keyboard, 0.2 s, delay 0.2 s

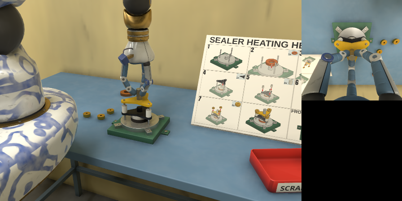R -34 277 726, 0 100 0, -61 0 79, 13, tips 0 -14 146, 13 8 147, -12 7 146. Base. Camera 404, 0 39 92, 100 0 0

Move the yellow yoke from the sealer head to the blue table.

> r2 x13 thumb 0 1 -1 index -3 -2 -3 middle 3 -1 -1
